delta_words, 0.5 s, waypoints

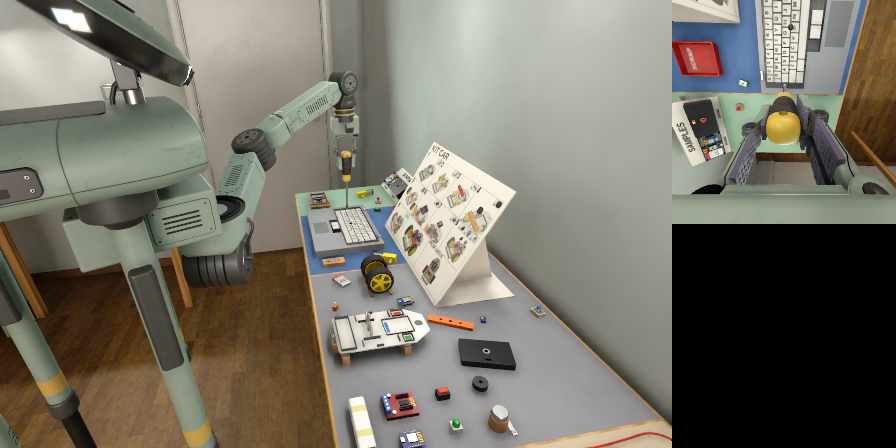R 15 365 1201, 0 100 0, -99 0 -17, 31. Base. Camera 555, -2 44 90, 100 5 0

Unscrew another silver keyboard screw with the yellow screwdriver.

R away 2 ccw 64 close 9 B499500500
